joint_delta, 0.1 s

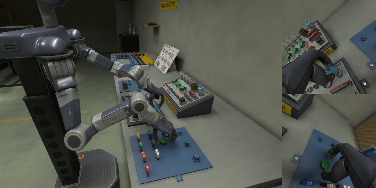R joints 65 27 -51 100 18 -79 8, 497 -365 28, 0 0 -100, 97 -26 0, 48, tips 15 15 124, 24 78 125, 6 79 125, -10 40 66, -21 39 60. L joints -17 63 -63 65 19 -88 70, 527 -152 78, 0 0 -100, -100 0 0, 21, tips 15 -29 124, 24 -64 125, 6 -65 125, -10 -43 56, -22 -42 51. Torso joints 601. Base. Camera 286 -843 544, 19 86 -47, 98 -22 -1

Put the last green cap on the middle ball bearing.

R502494499495497508495501t500500500i500500500m500500500r500500500l500500500 L500489496495492512504485t501485496i499507498m500508497r500500500l500500500
